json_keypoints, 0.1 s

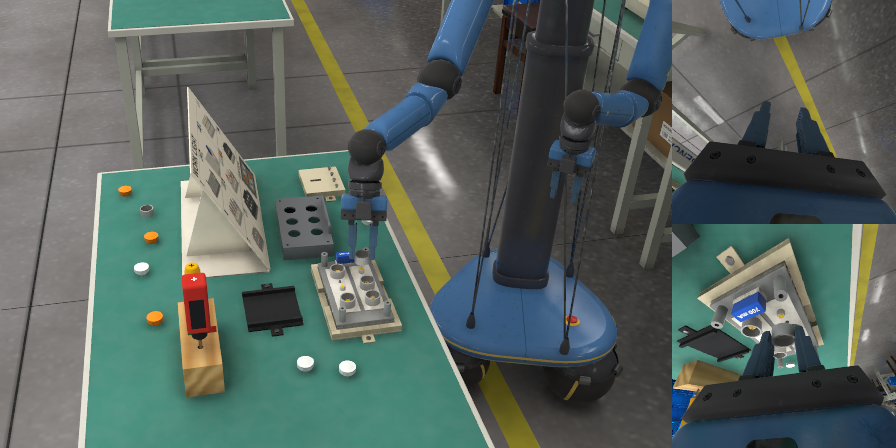R 673 -452 84, 42 3 -91, -7 100 0, 31. L 382 -7 94, 0 0 -100, 32 95 0, 38. Base. Camera 2061 -331 1089, -82 -11 -56, -13 99 1
{"right": {"points": [621.8, -455.1, 192.5, 674.4, -477.0, 83.9, 670.6, -426.1, 83.8]}, "left": {"points": [381.5, -6.6, 214.1, 391.0, 20.8, 94.1, 372.3, -34.1, 94.1]}, "base": [0.0, 0.0, 0.000]}

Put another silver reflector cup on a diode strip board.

{"right": {"points": [617.7, -456.5, 168.4, 670.7, -476.6, 60.0, 667.2, -429.2, 59.9]}, "left": {"points": [381.3, -6.5, 214.1, 390.9, 20.7, 94.1, 372.3, -34.2, 94.2]}, "base": [0.0, -0.1, 0.000]}
